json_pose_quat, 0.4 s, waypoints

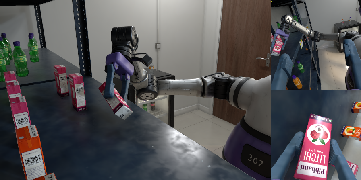R 604 -174 70, 46 56 -70, 71 25 66, 46. L 308 160 189, -1 -100 -7, -100 0 4, 100. Camera 842 343 286, -48 -82 -33, -86 51 -3
{"right": {"position": [0.604, -0.174, 0.070], "rotation": [0.057, 0.475, 0.789, 0.386], "gripper": 0.046}, "left": {"position": [0.308, 0.160, 0.189], "rotation": [0.493, 0.525, -0.509, 0.471], "gripper": 0.100}}

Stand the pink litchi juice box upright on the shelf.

{"right": {"position": [0.598, -0.187, 0.076], "rotation": [0.202, 0.330, 0.867, 0.315], "gripper": 0.037}}
